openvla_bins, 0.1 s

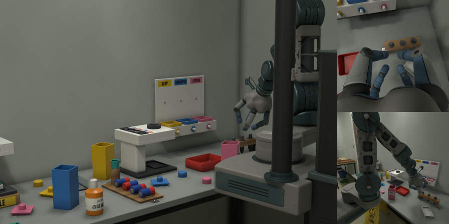R 308 43 2016, -27 73 63, 91 41 -10, 38, tips 0 -29 158, 29 0 157, 0 29 158, -28 0 157. Base. Camera 528, -1 -99 -16

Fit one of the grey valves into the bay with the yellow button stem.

127 128 129 128 128 128 61 128 128 128 128 128 128 128 128 128 128 128 128 128 128 128
